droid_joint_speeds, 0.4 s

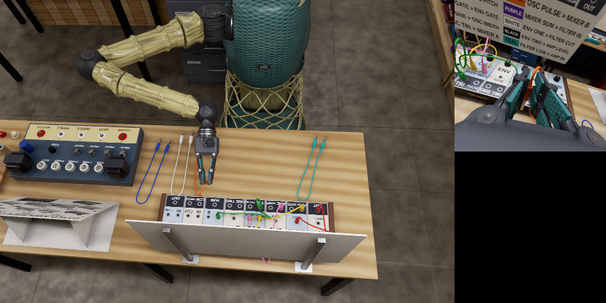R joints 107 56 77 131 35 72 86, 754 -177 1017, 89 3 -45, 3 -100 0, 12. Torso joints 527. Base. Camera 1233 19 2160, -46 -10 -88, -8 99 -7

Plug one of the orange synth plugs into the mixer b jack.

[-0.39, -0.06, -0.07, -0.28, -1.40, -0.26, 0.48, 1.00, 0.000, 0.000, 0.000, 0.000]
